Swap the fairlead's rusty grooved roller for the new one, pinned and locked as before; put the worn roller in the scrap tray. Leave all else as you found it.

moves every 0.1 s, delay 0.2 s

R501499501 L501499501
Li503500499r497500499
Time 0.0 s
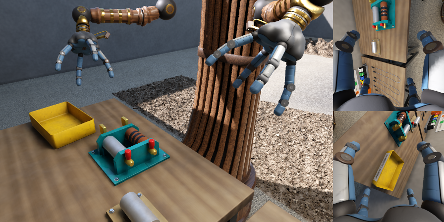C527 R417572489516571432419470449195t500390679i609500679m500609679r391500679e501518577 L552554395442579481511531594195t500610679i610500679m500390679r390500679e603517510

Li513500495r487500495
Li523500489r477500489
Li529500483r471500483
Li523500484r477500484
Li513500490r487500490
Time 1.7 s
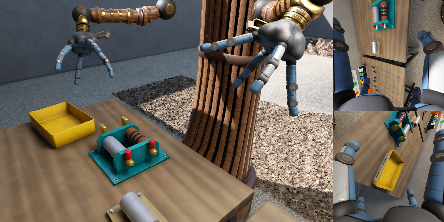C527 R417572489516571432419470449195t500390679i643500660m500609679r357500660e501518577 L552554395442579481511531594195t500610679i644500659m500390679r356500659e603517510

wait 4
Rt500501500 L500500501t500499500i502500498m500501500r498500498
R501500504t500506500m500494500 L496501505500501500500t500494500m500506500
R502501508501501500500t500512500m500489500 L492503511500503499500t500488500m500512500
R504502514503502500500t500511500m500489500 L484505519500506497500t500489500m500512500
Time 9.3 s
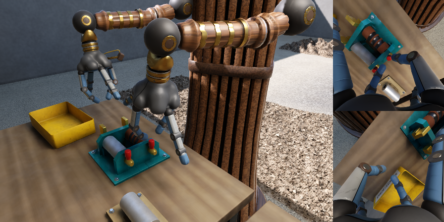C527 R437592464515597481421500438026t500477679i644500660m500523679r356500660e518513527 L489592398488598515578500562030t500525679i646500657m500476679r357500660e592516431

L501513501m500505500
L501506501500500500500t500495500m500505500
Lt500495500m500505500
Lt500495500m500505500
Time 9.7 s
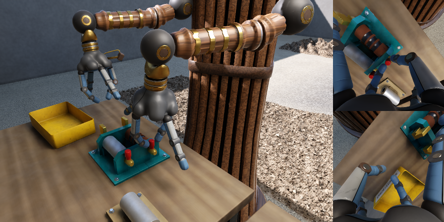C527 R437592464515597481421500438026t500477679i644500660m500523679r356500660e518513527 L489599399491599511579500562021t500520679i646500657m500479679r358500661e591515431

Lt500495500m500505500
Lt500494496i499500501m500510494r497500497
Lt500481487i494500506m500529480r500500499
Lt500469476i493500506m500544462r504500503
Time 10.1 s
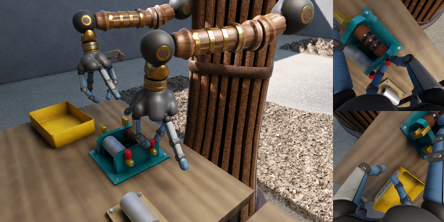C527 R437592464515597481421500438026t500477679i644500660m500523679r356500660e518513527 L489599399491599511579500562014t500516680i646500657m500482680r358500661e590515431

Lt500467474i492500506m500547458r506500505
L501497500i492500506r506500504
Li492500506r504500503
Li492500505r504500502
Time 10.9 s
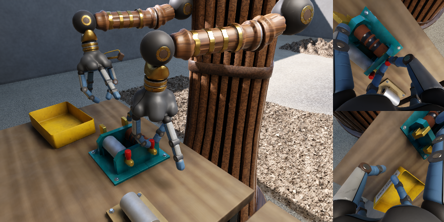C527 R437592464515597481421500438026t500477679i644500660m500523679r356500660e518513527 L489599399491599511579500562010t500514677i629500670m500484678r371500671e590515431

L502490500
L501484500
L501478501i496500501r504500502
R504499498 L506476498500500501500i497500501r505500502
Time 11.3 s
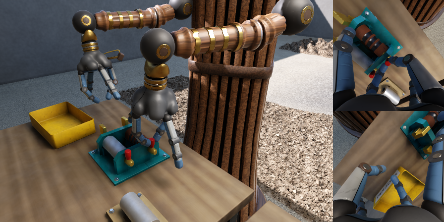C527 R437592464515597481421500438026t500477679i644500660m500523679r356500660e518513527 L489597399491599511579500562010t500514677i619500676m500484678r378500674e591515431

R508500493499500499500 L514481493499500502500
R514500484498500499500 L525490485498500504500
R522501474497500498500 L536502478498500507500i499500501r502500501
R530501466496500497500 L544511474497501509500
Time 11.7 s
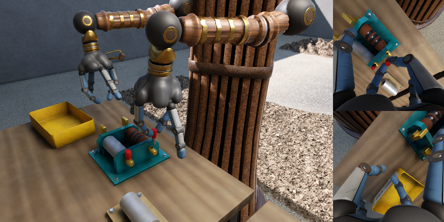C527 R439592462516597480421500438026t500477679i644500660m500523679r356500660e518513527 L492588396488599510579503562010t500514677i616500677m500484678r383500676e593516434

R534501462496500497500 L546514472496501509500
R533502462495499497500 L546514471496500508500
R530504464495499496500 L545514471497500508500
R525506470496500497500 L543513473497500508500
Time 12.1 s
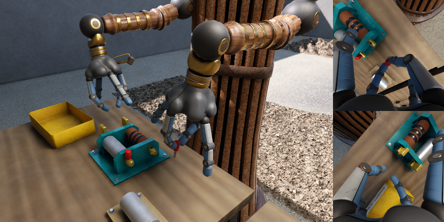C527 R452593446519595475421500438026t500477679i644500660m500523679r356500660e519513527 L510592384476597506578516561010t500514677i616500677m500484678r384500677e605519446

R519509479 L541512474496500508500
R513511487499500499500t500505500i502500498m500495500r498500498 L533510480497500506500
R509511491 L523506487498500504500
R505508495499500500500t500505500m500495500 L512503493498500502500
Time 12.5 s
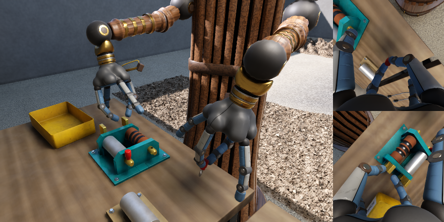C527 R461596434523593472421500438026t500477679i644500660m500523679r356500660e519513526 L528598371464593502576528559010t500514677i615500677m500484678r384500677e610519455

Rt500505500i503500497m500494500 L505501498
Rt500505500m500495500
Rt500505500m500494500 L500499501
Rt500505500m500494499
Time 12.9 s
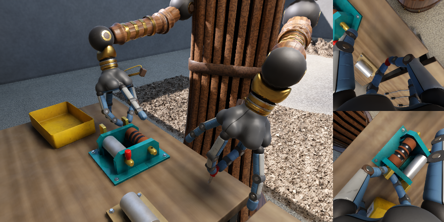C527 R463599432523593471422500438013t500484679i642500661m500516679r357500660e518514525 L532599368461592501575531559010t500514677i615500677m500484678r384500677e611519457

Rt500506496i503500497m500489493r498500498
Rt500520486i500500499m500470478r501500500
R501499500t500531475i497500503m500455460r504500503
Rt500534473i494500504m500453457r507500505
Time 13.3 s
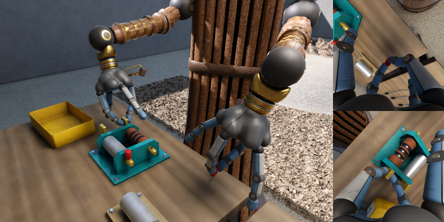C527 R463599432523593471422500438007t500487679i641500662m500513679r358500661e519514525 L532599368461592501575531559010t500514677i615500677m500484678r384500677e611519457

Ri494500504r506500504 L500500501t500469476m501547458
Ri493500505r504500503
Ri492500505
Ri492500505r499500499
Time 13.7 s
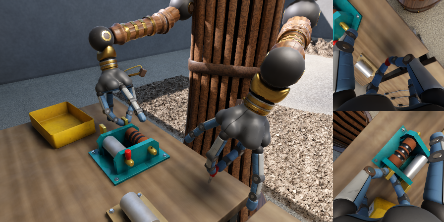C527 R463599432523593471422500438005t500488678i634500667m500512678r371500671e518514525 L532600368461592501575531559010t500514677i615500677m500484678r384500677e611519457

Ri493500504
R500498502i493500504
R497498505
R493498510i495500503
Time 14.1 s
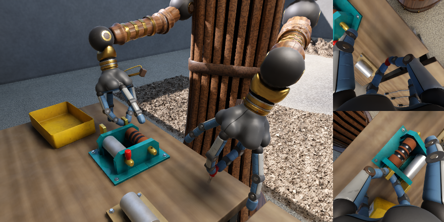C527 R463599432523593471422500438005t500488678i625500673m500512678r375500673e518514525 L532600368461592501575531559010t500514677i615500677m500484678r384500677e611519457

R487498518501500501500
R482498524502500502500
R477498529503500503500
R474498533504500503500
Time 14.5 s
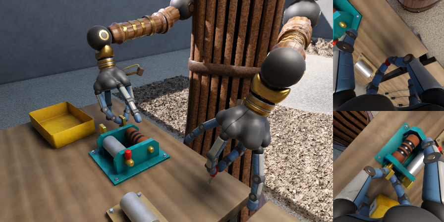C527 R459599436522593471422500438005t500488678i620500676m500512678r376500674e519513525 L532600368461592501575531559010t500514677i615500677m500484678r384500677e611519457

R474498535505500503500
R474498534505501504500
R474499534505501504500
R476500532505500504500
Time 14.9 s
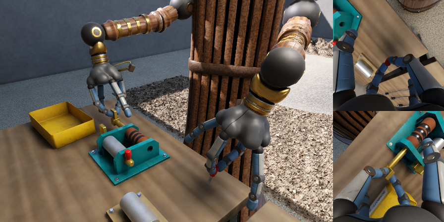C527 R449599449519595476422500438005t500488678i619500676m500512678r376500674e518513526 L532600368461592501575531559010t500514677i615500677m500484678r384500677e611519457

R482504524505500504500
R489509515504500504500
R495512508503500503500
R498513503503500502500
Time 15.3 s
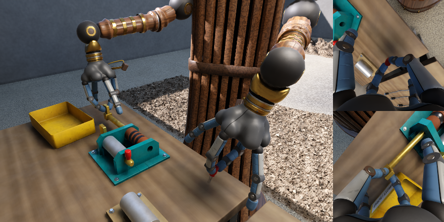C527 R440601461514597482421500438005t500488678i619500676m500512678r376500674e518513527 L532600368461592501575531559010t500514677i615500677m500484678r384500677e611519457

R500512501
R501509500
R502505501
hold
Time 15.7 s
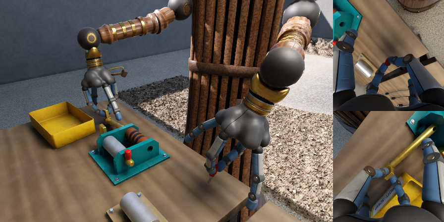C527 R438607462512598485421500438005t500488678i619500676m500513678r376500674e517514526 L531600368461592501575531559010t500514677i615500677m500484678r384500677e611519457

hold
hold
R501498500t500525482m499462470r496500498
R501497500t500509495m500486492r499500499
R501492500t500499500m500501500r501500500 Lt500469477m501547457
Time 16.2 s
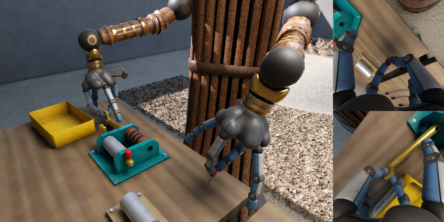C527 R439608462512598485421500438005t500488678i619500676m500513678r376500674e517514525 L531600368461592501575531559010t500514677i615500677m500484678r384500677e611519457

R502486499500500501500m500500499r501500501
R507477494500500503500t500500499m500500499r504500502
R512471489500500504500t500500499m500500499
R520470481500500507500t500495500i506500497m500505500r496500498e510493518
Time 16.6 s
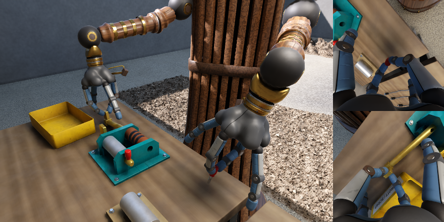C527 R439604461511598485421499438009t500486679i619500676m500515679r376500674e517513526 L531600368461592501575531559010t500514677i615500677m500484678r384500677e611519457

R528474473500501509500t500488501i514500491m500511501r485500491e510491521
R535484468500501511500t500484501i519500488m500516501r481500487
R538495466500501512500t500482501i517500488m500519501r488500491
R539500465500502512500t500485500i512500491m500517500r494500495
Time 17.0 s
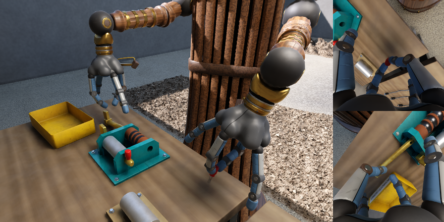C527 R448592452499599486421490439022t500478678i628500671m500520678r369500670e522510533 L532600368461592501575531559010t500514677i615500677m500484678r384500677e611519456

R539501466500502512500r494500495
R539502466500502513500i505500496r493500494
R539503466501502513500i504500496
R538504466501501512500
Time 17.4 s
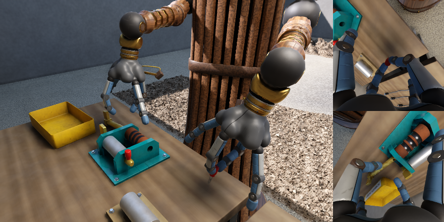C527 R464592436480597488423477441058t500461678i642500661m500538679r359500662e525508536 L532600368461592501575531559010t500514677i615500677m500484678r384500677e611519456

R534507468500501511500i504500497e487509483
R521515474500501507500
R507524481500500504500
R498527487i501500499
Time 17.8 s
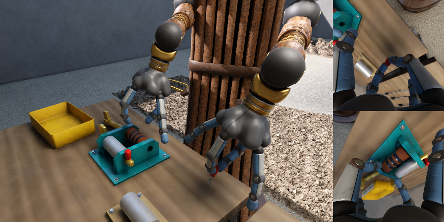C527 R478595421463592490427464442059t500461678i644500660m500540679r355500658e523511530 L532600368461592501575531559010t500514677i615500677m500484678r384500677e611519456

R495525492t500502500m500498500
R494519495499500499500t500507500m500492500
R496513498t500511500m500489500
Rt500508500m500492500 Lm500548456
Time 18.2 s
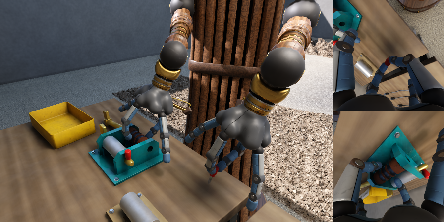C527 R477606415460591490428462442058t500462678i646500657m500539679r355500658e518514522 L532600368461592501575531559010t500514677i615500677m500484678r384500677e611519457

Rt500508497i497500502m500487495r501500501
Rt500519489i493500506m500472483r504500503
Rt500531480i492500506m500456469r507500506
Rt500532478i492500506m500454466r508500507
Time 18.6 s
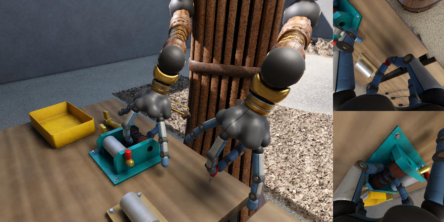C527 R476608415461591490427462443041t500470678i644500659m500530678r355500658e518515521 L532600368461592501575531559010t500514677i615500677m500484678r384500677e611519457

Rt500533478i492500506m500454466r508500506
Rt500533479i492500505r508500506
Ri492500505r506500505
R501496501t500532479i492500505r502500501
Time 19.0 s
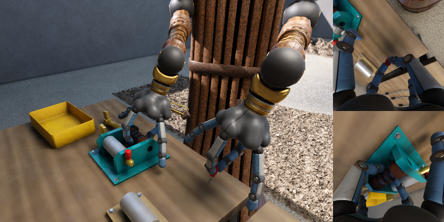C527 R476609415461591490427462443038t500472677i634500666m500529677r366500668e518515521 L532600368461592501575531559010t500514677i615500677m500484678r384500677e611519457

Ri492500505
Ri492500505r502500501
R500496501i491500504r505500503
Ri492500504r506500503
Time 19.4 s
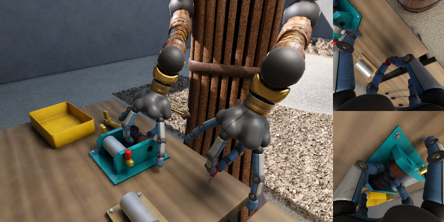C527 R476609415461591490427462443038t500471677i625500673m500529677r371500671e518515521 L532600368461592501575531559010t500514677i615500677m500484678r384500677e611519457

hold
R501493500m499454466r504500502
R501487500r505500502
R502480500
